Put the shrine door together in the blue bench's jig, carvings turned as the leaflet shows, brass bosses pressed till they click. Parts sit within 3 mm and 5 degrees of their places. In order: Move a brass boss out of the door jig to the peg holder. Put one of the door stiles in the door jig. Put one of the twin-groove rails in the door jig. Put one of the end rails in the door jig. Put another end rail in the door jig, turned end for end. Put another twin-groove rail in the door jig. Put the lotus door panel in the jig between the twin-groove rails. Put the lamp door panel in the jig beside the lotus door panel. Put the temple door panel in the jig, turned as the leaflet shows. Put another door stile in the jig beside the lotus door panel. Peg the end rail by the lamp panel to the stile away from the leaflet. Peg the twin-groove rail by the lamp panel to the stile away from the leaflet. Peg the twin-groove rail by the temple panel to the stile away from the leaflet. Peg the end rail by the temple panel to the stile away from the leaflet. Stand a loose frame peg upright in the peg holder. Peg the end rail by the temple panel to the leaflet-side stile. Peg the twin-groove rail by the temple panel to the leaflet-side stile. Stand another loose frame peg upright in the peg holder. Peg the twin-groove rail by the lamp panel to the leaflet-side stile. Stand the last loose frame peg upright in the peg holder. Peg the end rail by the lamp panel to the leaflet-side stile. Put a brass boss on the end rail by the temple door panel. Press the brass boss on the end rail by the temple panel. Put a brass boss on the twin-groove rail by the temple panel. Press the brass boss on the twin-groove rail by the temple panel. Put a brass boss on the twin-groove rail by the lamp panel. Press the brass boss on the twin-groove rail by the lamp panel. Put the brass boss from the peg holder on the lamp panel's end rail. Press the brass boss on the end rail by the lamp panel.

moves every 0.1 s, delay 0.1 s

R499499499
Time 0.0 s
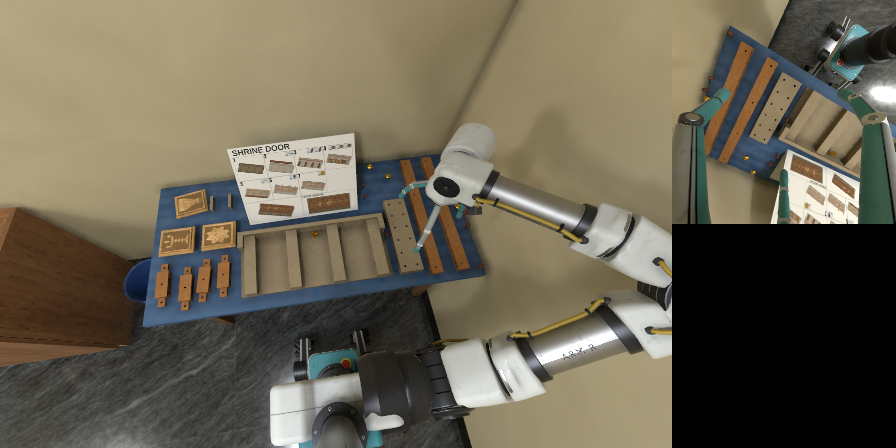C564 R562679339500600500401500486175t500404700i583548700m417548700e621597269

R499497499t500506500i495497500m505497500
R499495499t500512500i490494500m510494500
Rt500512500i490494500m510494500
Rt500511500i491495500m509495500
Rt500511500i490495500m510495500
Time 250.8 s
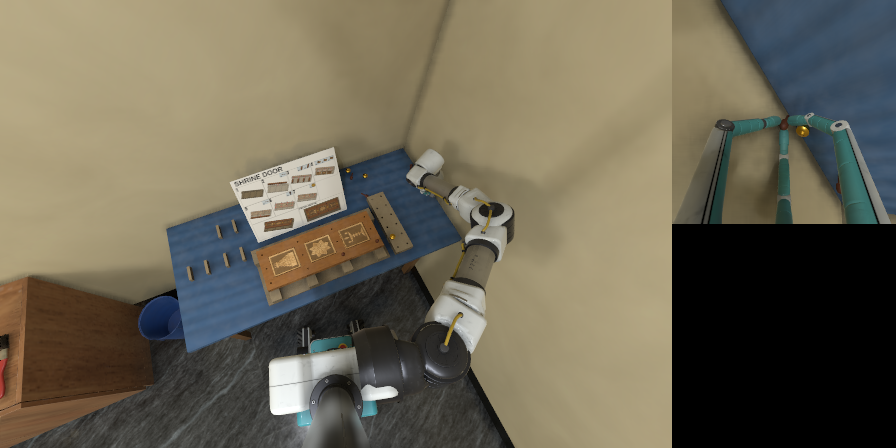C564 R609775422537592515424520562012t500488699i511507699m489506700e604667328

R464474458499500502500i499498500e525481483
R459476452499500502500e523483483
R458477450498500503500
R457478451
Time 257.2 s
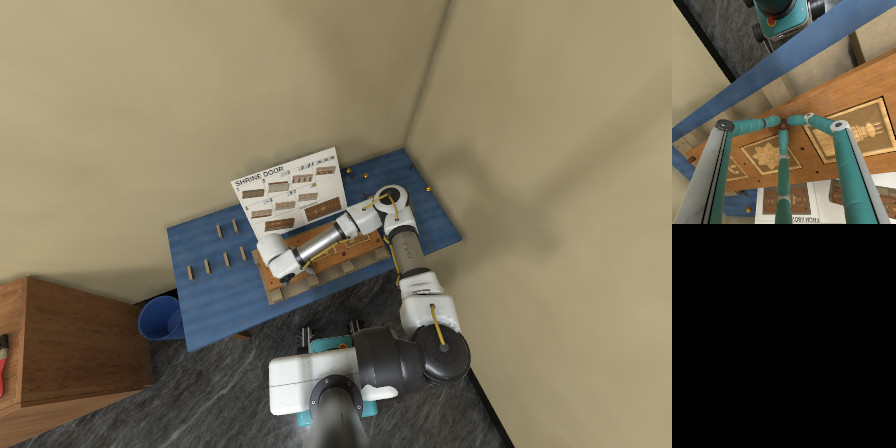C564 R473769331526596511422515561013t500487700i511506699m488506700e540675346

Rt500498500m498502500
R499500499t500497500i503502501
Ri503502501m498501500
Ri504502501
R499498499500500501500
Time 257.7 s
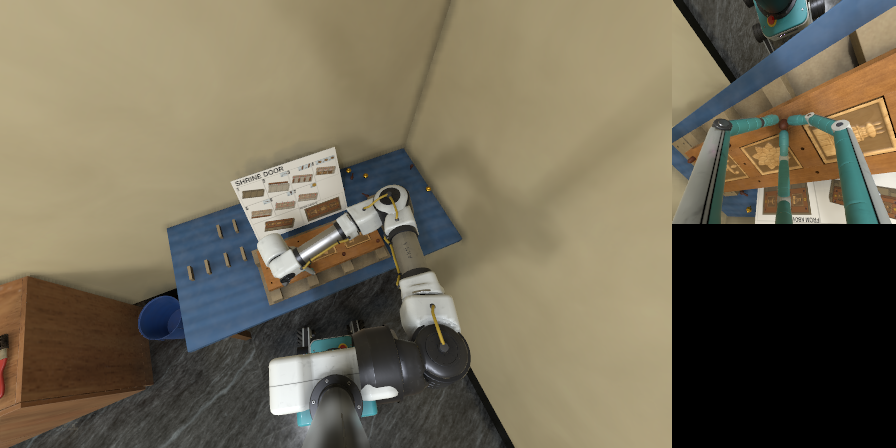C564 R473769331526596511422514561018t500484700i511506698m486508700e540675346

R501491499497500508500i505503502
R503484500494500515500
R506478502492500520500i501501501
R506478502492500520500t500503500i497498500m503499500
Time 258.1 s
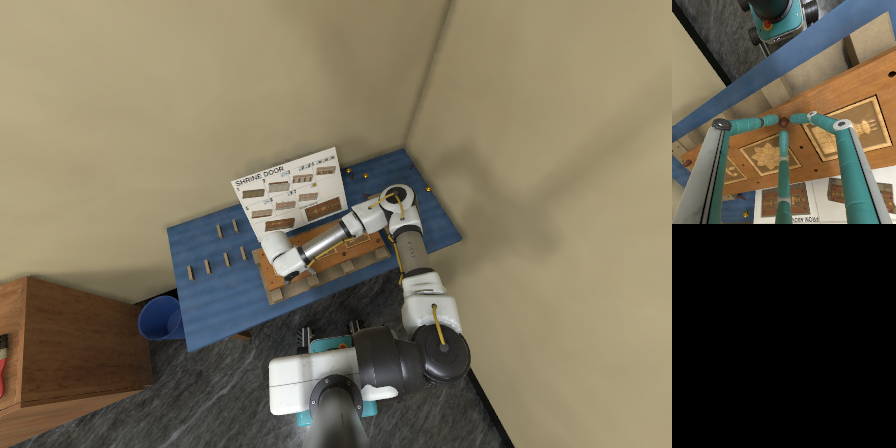C564 R474766331516598507421509561021t500483700i516509700m485508700e552674346

R504484501494500515500t500506500i494497499m505498500
Ri494497499m505498500
Rt500506500i495497500m505497500
Rt500506500i496497500m505497500
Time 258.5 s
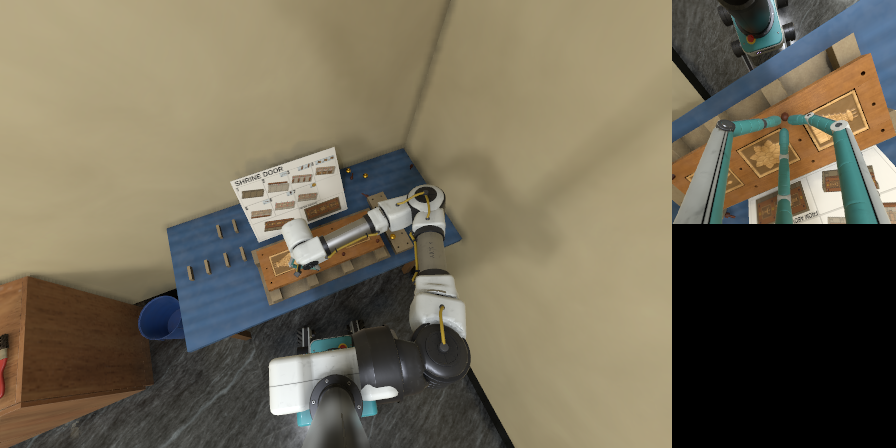C564 R473761331500600500420500560010t500489700i510506699m490506700e562674345

Rt500506500i496497500m505497500
Rt500505500i495497500m505497500
R500503499i495497500
R500508499t500506498i493496497m507495497
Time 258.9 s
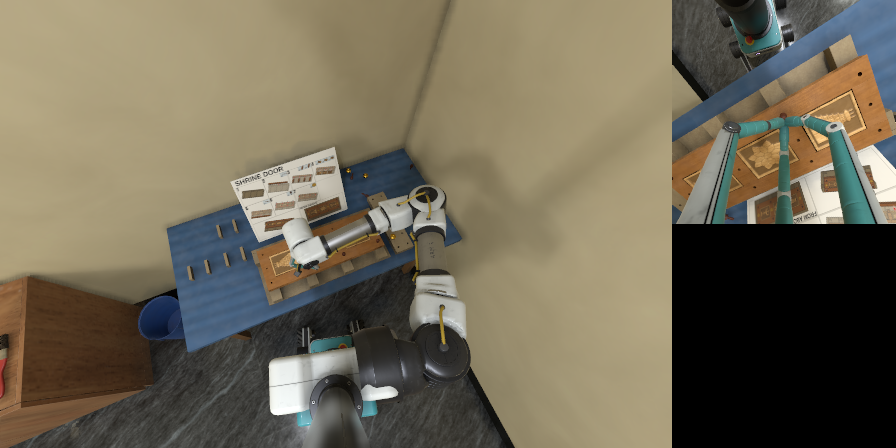C564 R473761331500600500420500560000t500495700i506503700m495504701e562674345

R500511499t500507498m507495497
R499511499e500503499
R499510499t500507498i493496498m508495497
R499509499m507495497
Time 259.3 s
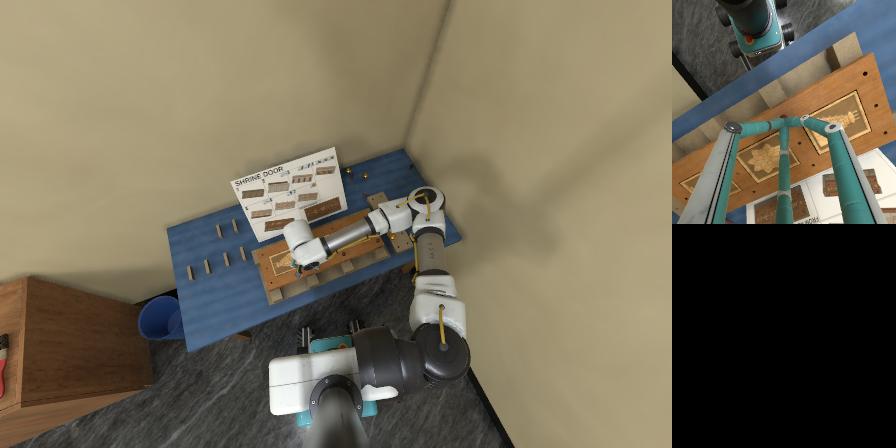C564 R473765331500600500420500560000t500496700i505503700m495503700e562676345

R499506499t500506497i494496497
Rt500510496i490494495m511493495
R499504499
hold
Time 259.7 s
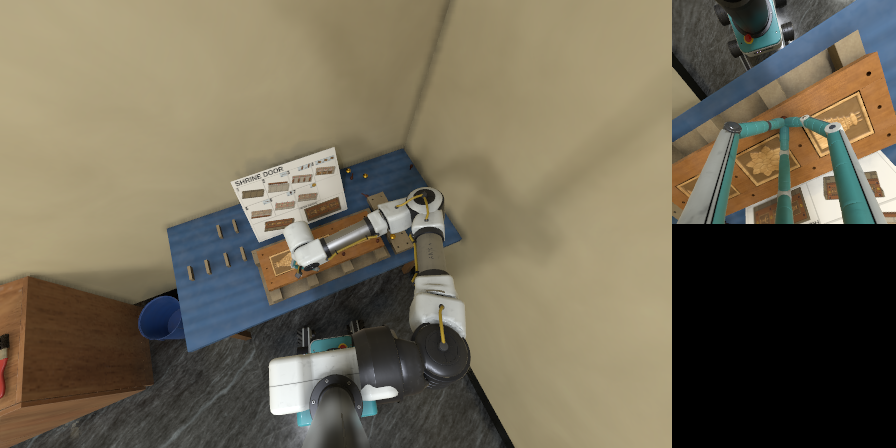C564 R473766332500600500420500560000t500495700i505503700m495504700e561676345

hold
R499494499t500508497i492495496m509494496
R499485499t500500499i499499498m502498498
R499476499t500491499i506503499m494503499
R499473498t500488500i509505500m491505500
R499480498
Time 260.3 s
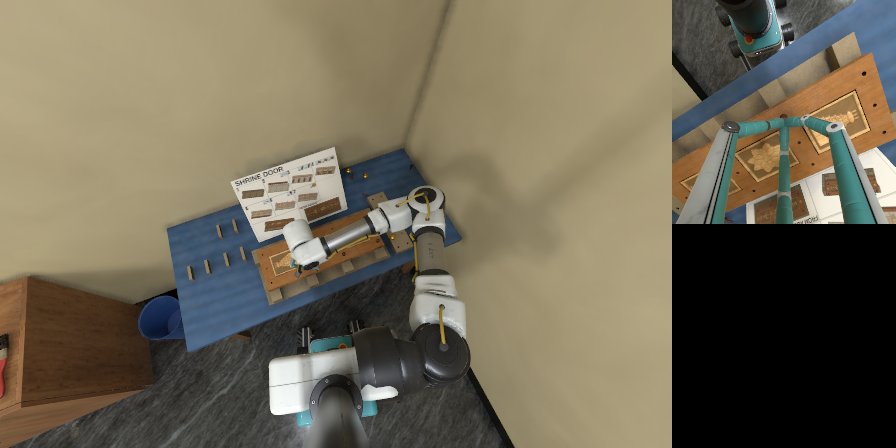C564 R473762331500600500420500560006t500490699i508505698m492505699e562673345

hold
hold
Rm499500500
hold
